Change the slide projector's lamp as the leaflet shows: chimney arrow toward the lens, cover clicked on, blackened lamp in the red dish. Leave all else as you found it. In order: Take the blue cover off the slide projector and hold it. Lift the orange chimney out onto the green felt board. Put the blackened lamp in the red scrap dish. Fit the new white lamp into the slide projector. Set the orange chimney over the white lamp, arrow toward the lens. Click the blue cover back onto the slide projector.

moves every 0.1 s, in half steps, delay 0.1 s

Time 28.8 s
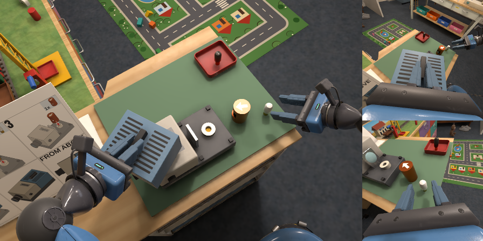C567 R549683335430557542551500586046e604641233 L464638297540557572588500452014e491630199

R474534514
R479528511
R489516507
hold
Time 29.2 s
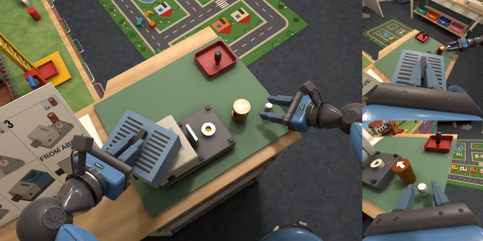C567 R544690338430557542551500586046e603641237 L464638297540557572588500452014e491630199

hold
R501498498498500499471
hold
hold
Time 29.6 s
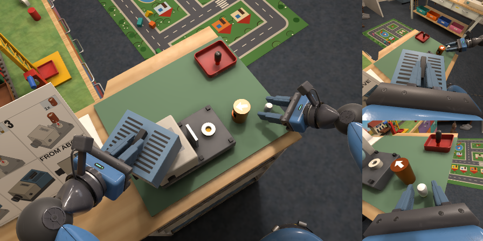C567 R544690338430557542551500586046e603641237 L464638297540557572587500452014e491630199

hold
hold
hold
hold
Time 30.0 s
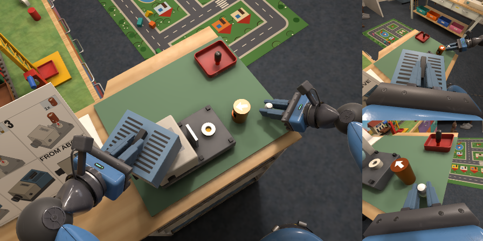C567 R544690338430558542551500586021e603641237 L464638297540557572587500452014e491630199

hold
R498474499500500500495
R496448499
R487430495
R473424488502498501500
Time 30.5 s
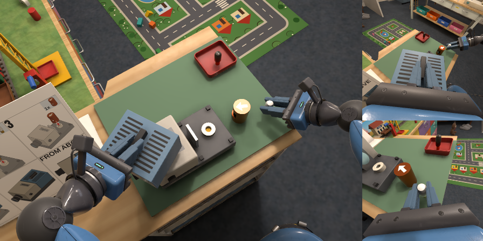C567 R543685338430558542552500586021e603641236 L464638297540557572587500452014e491630199

R452430480500496500500
R433442473499494502500
R416460467
R407478463500494500500
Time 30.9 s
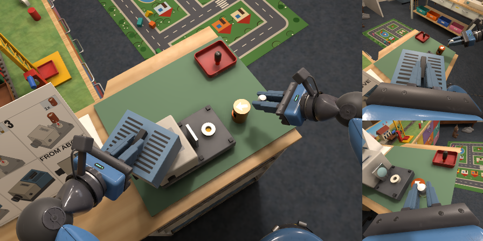C567 R533670334429558540549500587021e603641236 L464638297540557572588500452014e491630199

R405486462500494500500
R405492462500494500500
R410506462499494502500
R420520468499494502500
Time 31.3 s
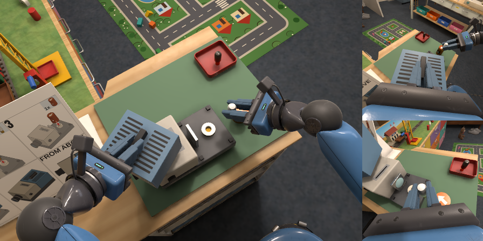C567 R510667325427558537546500589021e600641240 L464638297540557572588500452014e491630199

R450534479
R478538490
R497526497
hold
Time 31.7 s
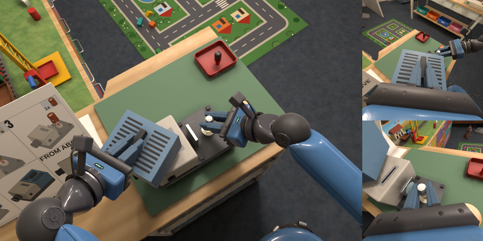C567 R500673321426557536544501590021e598640242 L464638297540557572588500452014e491630199

R502502501
hold
hold
R501508498
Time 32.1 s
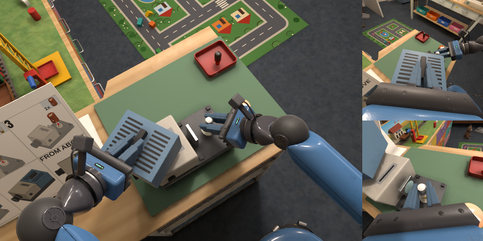C567 R500674321426557536544501590021e598640242 L464638297540557572588500452014e491630199

R501516498
R500520500
R500518500
R500518500
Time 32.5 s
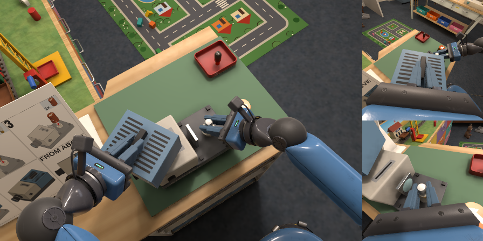C567 R500678322426557536544500590021e598640242 L464638297540557572588500452014e491630199

R501518498
R501510498
hold
hold
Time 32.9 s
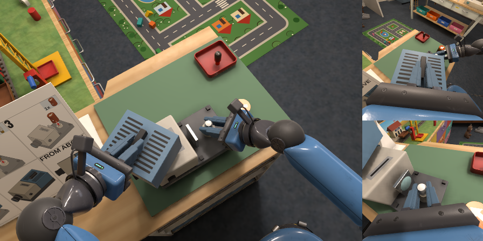C567 R500680322426557536544500590021e597640242 L464638297540557572587500452014e491630199

hold
R503504499501500498525
hold
hold
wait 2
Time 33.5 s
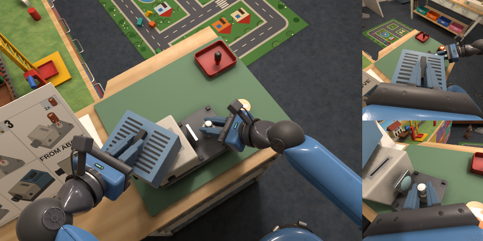C567 R500681321426557536544500590028e598640242 L464638297540557572588500452014e491630199

hold
R506490496
R519474490
R540466491500500500522
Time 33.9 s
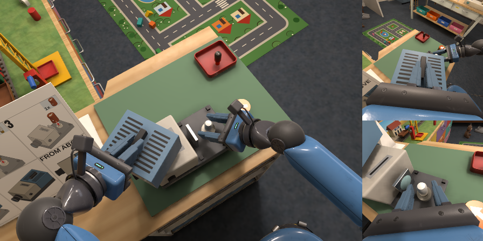C567 R501680321426557536544500590046e598640241 L464638297540557572587500452014e491630199

R558464500499502502500
R574474515499504502500
R581490528501506503500
R580502536501508503500
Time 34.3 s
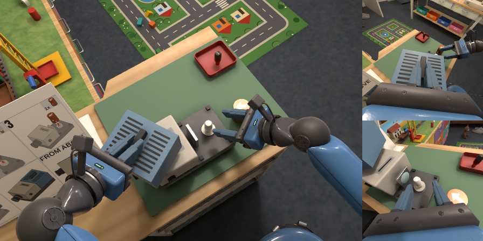C567 R515673322427557538546500589064e604641234 L464638297540557572587500452014e491630199

R577506540502508501500
R567506533502506501500
R551504523500506500500
R531502514
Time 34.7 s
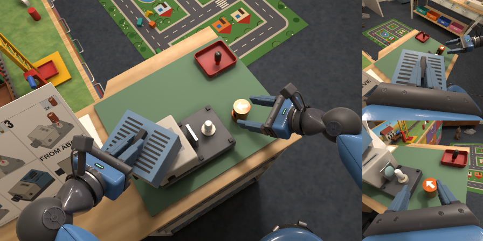C567 R529674329428555541550500587068e605641232 L464638297540557572587500452014e491630199

R512500507
hold
hold
R489512507
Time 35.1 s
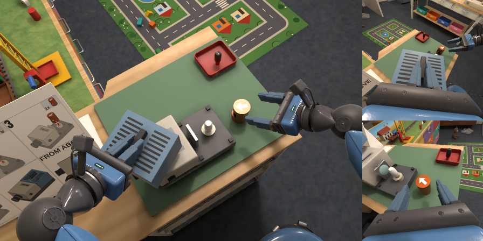C567 R533674331429556542551500586068e605641232 L464638297540557572588500452014e491630199

R478526513
R472536517
R472538517
R475534516
